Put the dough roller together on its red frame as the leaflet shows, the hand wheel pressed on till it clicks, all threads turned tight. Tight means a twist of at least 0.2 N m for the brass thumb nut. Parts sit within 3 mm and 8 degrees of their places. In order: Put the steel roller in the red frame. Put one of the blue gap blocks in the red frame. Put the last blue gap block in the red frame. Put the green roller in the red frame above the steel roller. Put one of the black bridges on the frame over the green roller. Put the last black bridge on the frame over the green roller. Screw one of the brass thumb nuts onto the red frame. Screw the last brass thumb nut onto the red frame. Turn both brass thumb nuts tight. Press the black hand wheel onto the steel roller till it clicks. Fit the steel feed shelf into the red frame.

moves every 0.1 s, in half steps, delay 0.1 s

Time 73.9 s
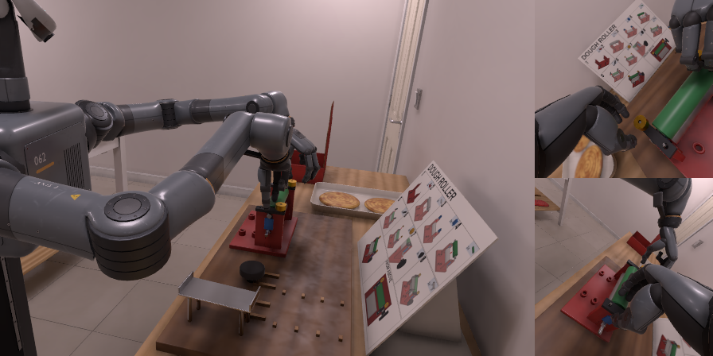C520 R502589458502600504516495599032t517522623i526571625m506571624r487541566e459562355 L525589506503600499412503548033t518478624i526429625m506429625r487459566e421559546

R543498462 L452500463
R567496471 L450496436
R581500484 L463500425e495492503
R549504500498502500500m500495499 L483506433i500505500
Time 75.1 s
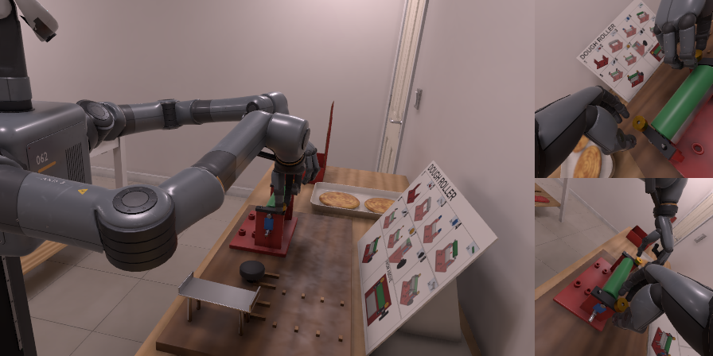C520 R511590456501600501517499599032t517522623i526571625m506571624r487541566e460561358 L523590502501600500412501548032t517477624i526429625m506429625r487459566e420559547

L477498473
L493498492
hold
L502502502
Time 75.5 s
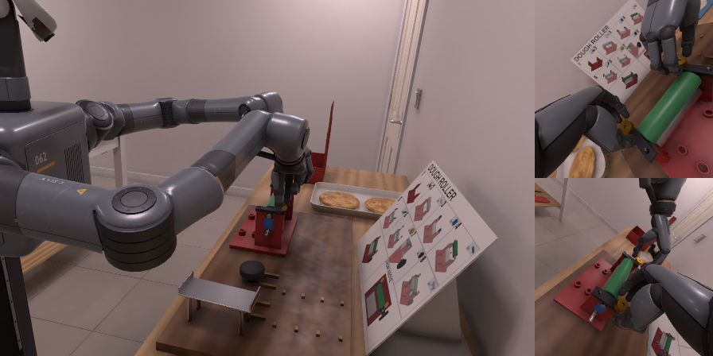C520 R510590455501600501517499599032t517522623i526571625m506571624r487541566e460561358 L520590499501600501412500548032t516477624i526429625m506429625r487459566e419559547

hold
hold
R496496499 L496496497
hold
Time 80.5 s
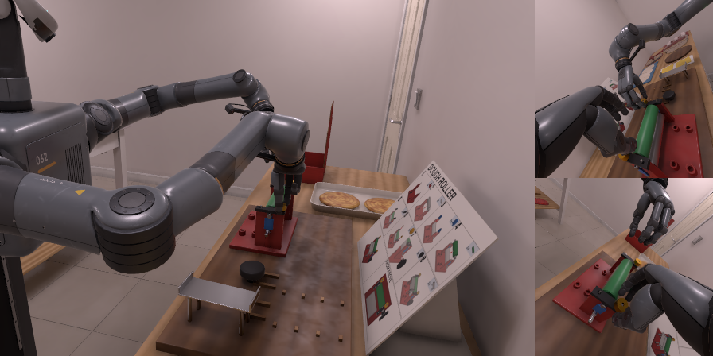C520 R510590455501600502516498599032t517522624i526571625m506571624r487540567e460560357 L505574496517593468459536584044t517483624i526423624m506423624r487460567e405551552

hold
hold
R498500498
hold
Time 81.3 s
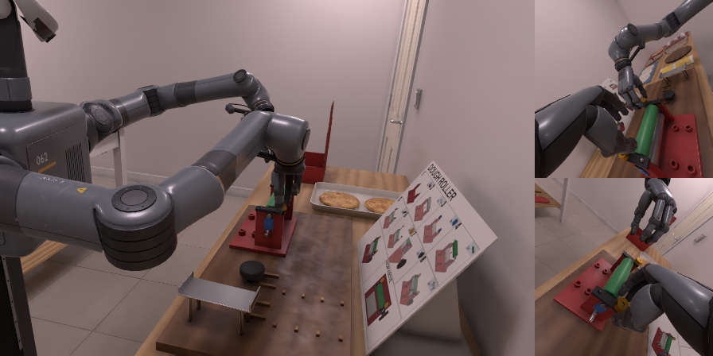C520 R510590455501600501517499599032t517522624i526571625m506571624r487540567e460560357 L505574496516593468459536584044t517483624i526423624m506423624r487460567e405551552

hold
R502500500t500506500i499494500m500495500
R502500502t500511500m500490500
Rt500505500i499494500m500495500
Rt500499500i499494500m500495500
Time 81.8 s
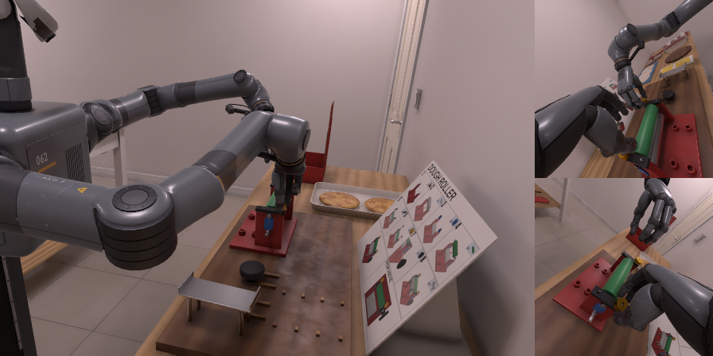C520 R511590455501600501517499599023t517527624i525567625m506566625r487540567e460560358 L505574496516593468459536584044t517483624i526423624m506423624r487460567e405551552

Rt501508498i500496499m500498499
R500500502500502500500t502521493i499491496m500492496r500500498
R500500500500516500500t504532487i499487494m500487493r500500497
R500498500500532500500t504534486i499486495m500487494r500500497e497486483
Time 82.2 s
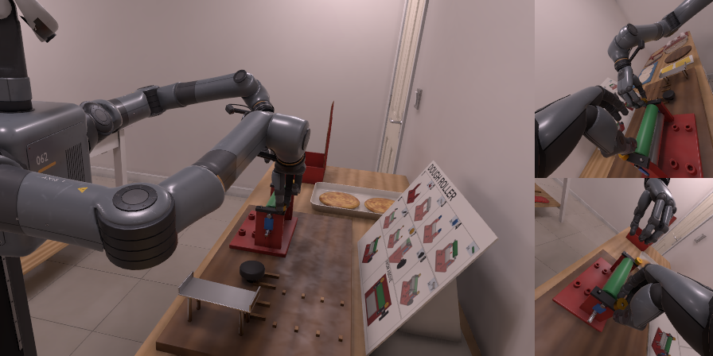C520 R511590455501600501519499598017t517529623i525563624m506561624r487540566e460560357 L505574496516593468459536584044t517483624i526423624m506423624r487460567e405551552

R502498500500554500500i499485495r500500497
R502498502500572500500r500500497
R504498501500578500500t508531487m500487494r500500497
R504498499500580500500t511532487r500500497
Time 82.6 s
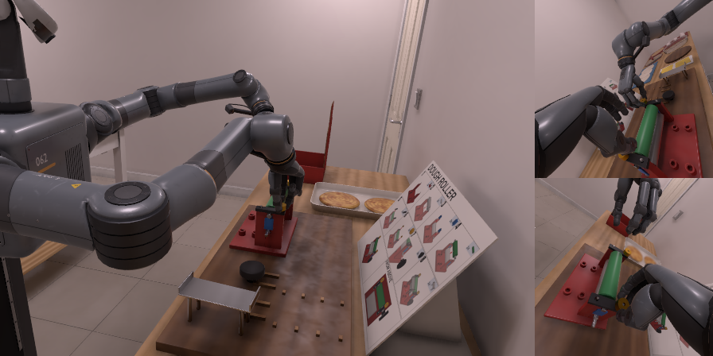C520 R510590456500600501557499582015t510530623i525562624m506562624r487540562e459557354 L505574496517593468459536584044t517483624i526423624m506423624r487460567e405551552

R502498500500580500500
R498498502500578500500t513531487m500489495r500501497 L500500500
R497496504498576498500i499484494m500492496
R497496504498570500500
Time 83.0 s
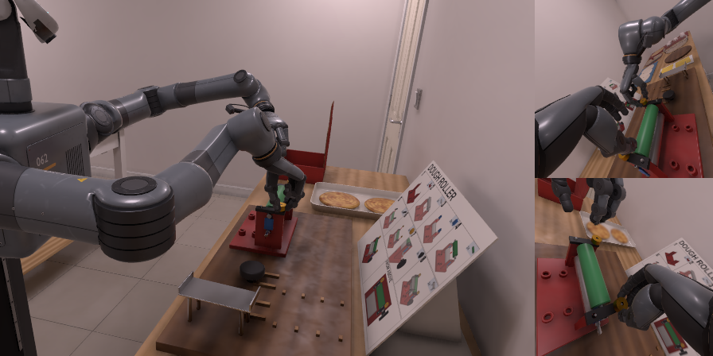C520 R511590455500600501593499538010t509533622i525563624m506557622r487541558e461556359 L505574496516593468459536584044t517483624i526423624m506423624r487460567e405551552

R496496509500560500500t514527489m500497499r500501499
R498496512500550500500t514524490m500503502
R497496514498532500500t509524491i499484495m500498500r500501499
Rt510522493i499485496 L499500506
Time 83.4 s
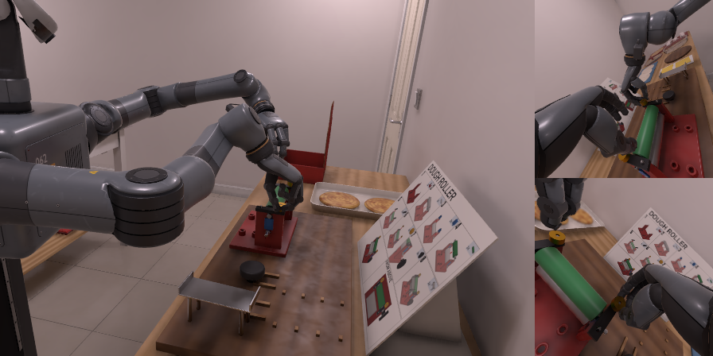C520 R511591454501600501600499500005t510535621i525563624m506552620r487542557e461556365 L505574496516593468459536584044t517483624i526423624m506423624r487460567e405551552

Rt510520493i499486496m500497499r500501500
R497496514t510516496i499487497m500500501
Rt510513497i499490497m500501502
R496496511t509503500i500498499m500510503r500499502 L502502502
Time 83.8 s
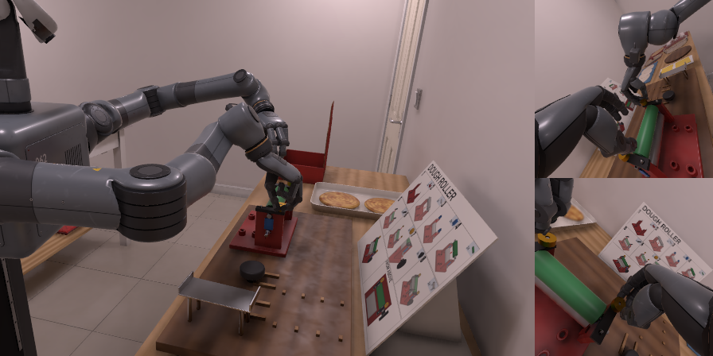C520 R511590454501600501600499494005t507535622i525562625m506552621r486543557e462555367 L505574496516593468459536584044t517483624i526423624m506423624r487460567e405551552

R496496511t509484502i502516500m500524504r500499505
Rt507470502i502525500m500534503r500498509
R496494511t506469501i502526500m500529501r500498507
R498482502500500500500t504480499r500499505
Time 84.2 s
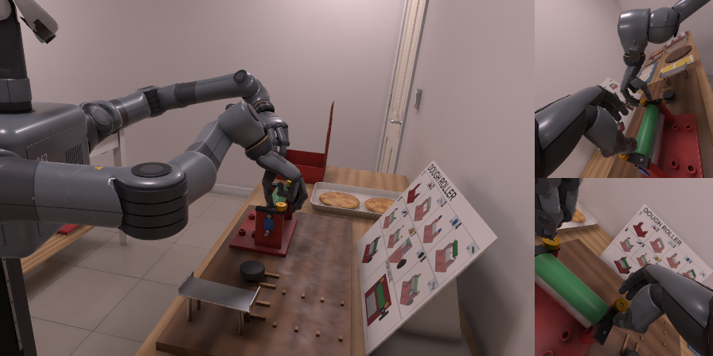C520 R511590456501600501600499495058t514510624i527585626m506585625r487540565e462555368 L505574497517593468459536584044t517483624i526423624m506423624r487460567e405551552

R498470491500498498500t503492499i501506499
R488486469500492492500 L501498494
R475516446497486485500
R462546427491480484500e482518408
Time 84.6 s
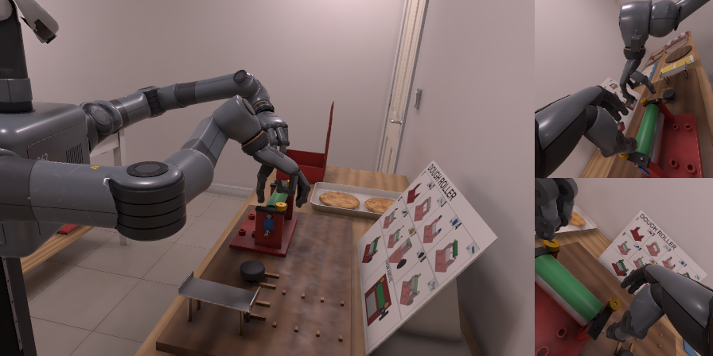C520 R509587452506600501600494499072t517502623i528591625m506591625r487540567e462554365 L505574497517593468459536584044t517483624i526423624m506423624r487460567e405551552

R456562415484474488500e473514402
R455572413476472499500e471514416
R460574420472474508500e473510435 L498502502e502508500
R470564440475480513500 Le502508500
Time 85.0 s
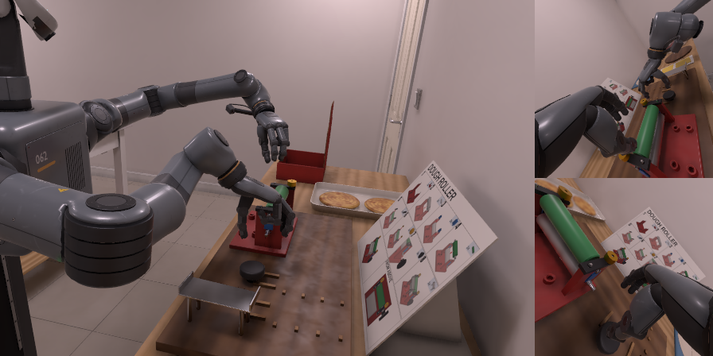C520 R499602431512598487597491521072t517502623i528591625m506591625r487540567e455558341 L505574496517593468459536584044t517483624i526423624m506423624r487460567e405551552

R480552461479488514500t500501500 L499502504
R492526482488494508500
hold
hold
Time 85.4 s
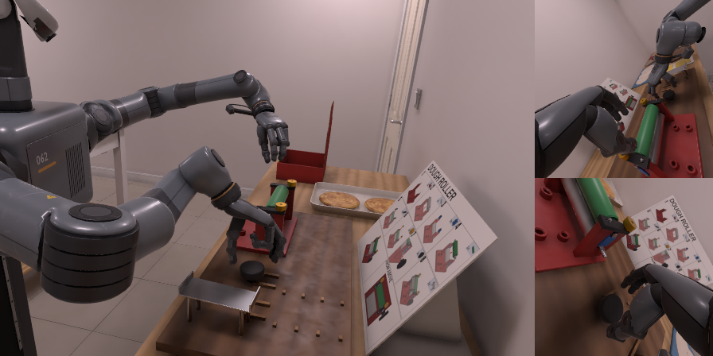C520 R496609425507597478596499527072t517503623i528591625m506591625r487540567e453559339 L505574496516593468459536584044t517483624i526423624m506423624r487460567e405552552

hold
R500500500
hold
hold
R500500500
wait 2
R498516500t500507500i499494500m500495500
R498532500
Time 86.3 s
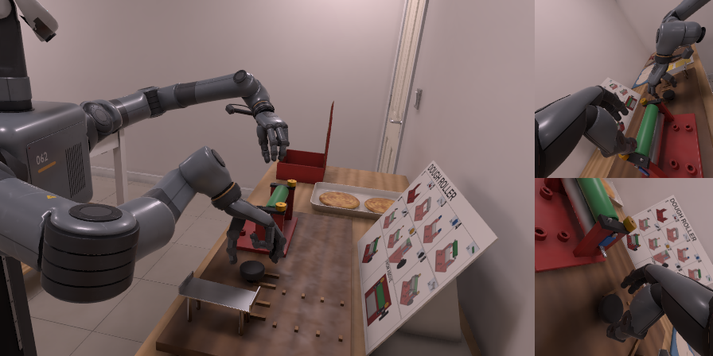C520 R496610426507597478596499527069t517504623i527590625m506590625r487540567e453559339 L505574496516593468459536584044t517483624i526423624m506423624r487460567e405552552

R498534500i499494500m500495500
R498526500t499505500i499495500m500495500
Rt499505500i499495500m500495500
Rt500505500i500495500m500495500
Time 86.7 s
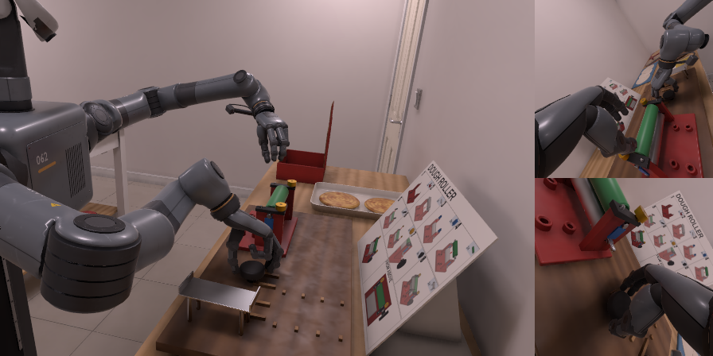C520 R496616426507597478596499527056t517511623i527583625m506584625r487540567e453562339 L505574496516593468459536584044t517483624i526423624m506423624r487460567e405552552

R500500500t500499500i500495500m500495500
Ri500499500m500495500
Rt501511500i500496500m500496499
Rt503534493i499486498m500488496r500500497
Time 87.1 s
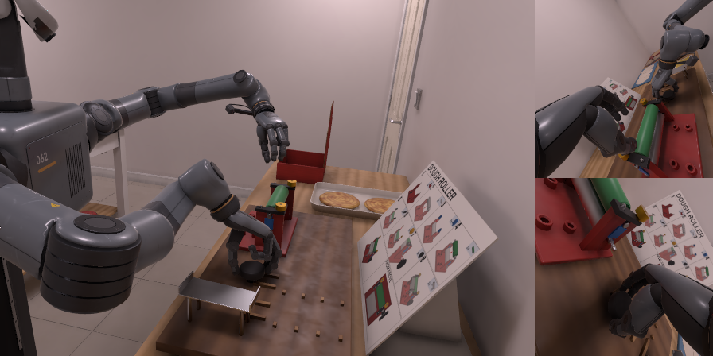C520 R496616426507597478596499527052t517510623i527579625m506579625r487540567e453562339 L505574496516593468459536584044t517483624i526423624m506423624r487460567e405552552

Rt505551482i498476494m500478492
Rt506553478i498472493m500474491r500500497
Rt506554477i497469492m500471490r500500497
R500498500r500500497
